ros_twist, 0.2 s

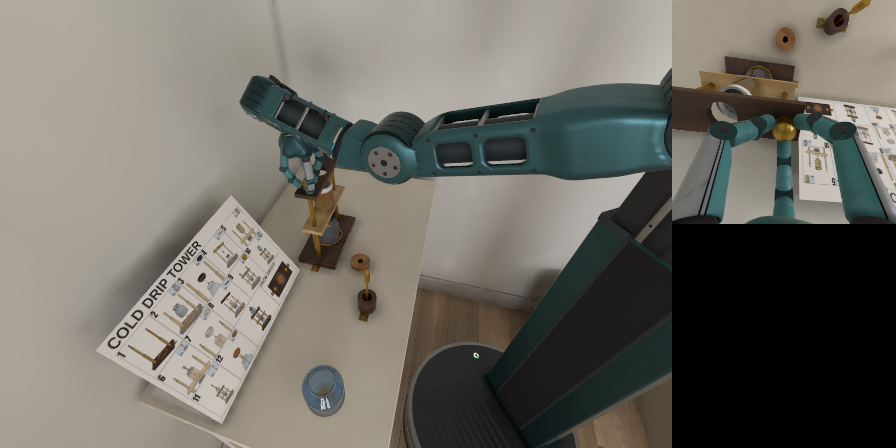R 417 -462 1015, 0 0 -100, 85 53 0, 25, tips 0 -21 153, 19 11 153, -17 10 152. Base. Camera 495 161 1474, -16 -70 -70, -96 28 -7

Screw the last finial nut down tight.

twist: {linear: {x: 0.000, y: 0.002, z: 0.001}, angular: {x: 0.01, y: 0.00, z: 1.71}}
gripper: {position: 0.029}
thumb: {thumb_x: 0.000, thumb_y: -0.005, thumb_z: -0.002}
index: {index_x: 0.006, index_y: 0.002, index_z: -0.002}
middle: {middle_x: -0.013, middle_y: 0.006, middle_z: -0.002}
cmd_vel: {linear: {x: 0.000, y: 0.000}, angular: {z: 0.00}}
